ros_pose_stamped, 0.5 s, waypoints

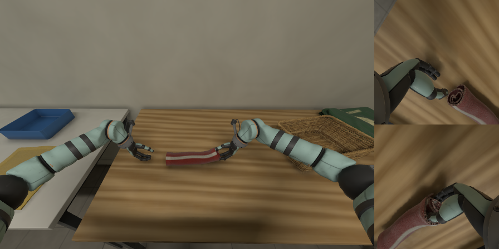R 550 -141 51, -1 90 -44, -3 -44 -90, 32, tips 13 17 104, 18 61 106, 4 62 106. L 549 178 48, 1 -90 -44, 4 -44 90, 35, tips 13 -15 104, 17 -63 105, 3 -63 105. Base. Head 0 30. Camera 172 0 543, 77 0 -64, 0 -100 0
right_pose: {position: {x: 0.5495, y: -0.1414, z: 0.0509}, orientation: {x: -0.848, y: 0.011, z: 0.012, w: 0.530}}
right_gripper: {position: 0.0315}
right_thumb: {thumb_x: 0.0129, thumb_y: 0.0172, thumb_z: 0.1044}
right_index: {index_x: 0.0178, index_y: 0.0610, index_z: 0.1057}
right_middle: {middle_x: 0.0035, middle_y: 0.0616, middle_z: 0.1055}
left_pose: {position: {x: 0.5494, y: 0.1778, z: 0.0475}, orientation: {x: 0.849, y: 0.019, z: -0.006, w: 0.527}}
left_gripper: {position: 0.0353}
left_thumb: {thumb_x: 0.0127, thumb_y: -0.0153, thumb_z: 0.1042}
left_index: {index_x: 0.0173, index_y: -0.0632, index_z: 0.1055}
left_middle: {middle_x: 0.0034, middle_y: -0.0632, middle_z: 0.1055}
base: {forward: 0.0000, left: 0.0000, turn_left: 0.000}
head: {pan: -0.001, tilt: 0.523}

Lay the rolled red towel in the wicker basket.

right_pose: {position: {x: 0.5496, y: -0.1424, z: 0.0507}, orientation: {x: -0.848, y: 0.011, z: 0.012, w: 0.530}}
right_gripper: {position: 0.0436}
right_thumb: {thumb_x: 0.0123, thumb_y: 0.0145, thumb_z: 0.1049}
right_index: {index_x: 0.0178, index_y: 0.0704, index_z: 0.1057}
right_middle: {middle_x: 0.0035, middle_y: 0.0707, middle_z: 0.1055}
left_gripper: {position: 0.0355}
left_thumb: {thumb_x: 0.0128, thumb_y: -0.0151, thumb_z: 0.1042}
left_index: {index_x: 0.0174, index_y: -0.0632, index_z: 0.1055}
left_middle: {middle_x: 0.0034, middle_y: -0.0637, middle_z: 0.1055}
base: {forward: -0.0001, left: 0.0000, turn_left: 0.000}
head: {pan: -0.001, tilt: 0.525}
